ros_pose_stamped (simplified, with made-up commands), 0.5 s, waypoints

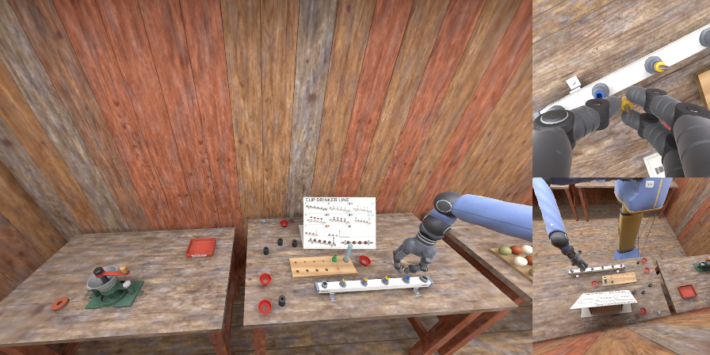R 478 -746 129, 0 10 -100, 64 76 7, 2, tips 0 -12 177, 15 15 178, -15 11 178. Base. Camera 141 -33 881, 85 -20 -49, -23 -97 -1
pose: {position: {x: 0.4780, y: -0.7457, z: 0.1290}, orientation: {x: -0.340, y: -0.939, z: -0.045, w: 0.016}}
gripper: {position: 0.0022}
thumb: {thumb_x: 0.0000, thumb_y: -0.0118, thumb_z: 0.1766}
index: {index_x: 0.0152, index_y: 0.0146, index_z: 0.1782}
middle: {middle_x: -0.0152, middle_y: 0.0111, middle_z: 0.1780}
base: {forward: 0.0000, left: 0.0000, turn_left: 0.000}

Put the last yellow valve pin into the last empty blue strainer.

pose: {position: {x: 0.4586, y: -0.7760, z: 0.1220}, orientation: {x: -0.341, y: -0.939, z: -0.044, w: 0.017}}
gripper: {position: 0.0000}
thumb: {thumb_x: 0.0000, thumb_y: -0.0116, thumb_z: 0.1760}
index: {index_x: 0.0152, index_y: 0.0139, index_z: 0.1780}
middle: {middle_x: -0.0152, middle_y: 0.0100, middle_z: 0.1776}
